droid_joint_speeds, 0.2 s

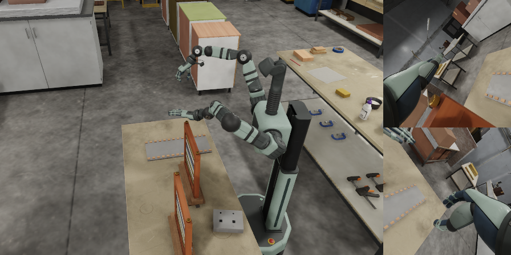R joints 164 23 -13 75 -12 -55 -33, 545 -374 476, 0 0 -100, 94 35 0, 41, tips 12 12 104, 20 66 105, 5 66 105, -8 34 55. L joints 127 10 72 104 54 31 -14, 556 -69 357, 45 -15 -88, -83 29 -48, 25, tips 47 -87 62, 23 -121 81, 4 -129 86, -15 -121 82. Torso joints 711. Base. Camera 517 1383 1422, -1 -79 -61, -100 0 2

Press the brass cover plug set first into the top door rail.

[0.00, 0.00, 0.00, 0.00, 0.00, 0.00, 0.00, 0.49, 0.000, 0.000, 0.000, 0.000, 0.000, 0.000, 0.000, 0.000, 0.000, 0.000, 0.000, 0.000, -0.05, -0.10, -0.03, -0.05, 0.06, 0.04, 0.10, 0.69, 0.000, 0.000, 0.000, 0.000, 0.000, 0.000, 0.000, 0.000, 0.000, 0.000, 0.000, 0.000, 0.000, 0.000, 0.000, 0.00]
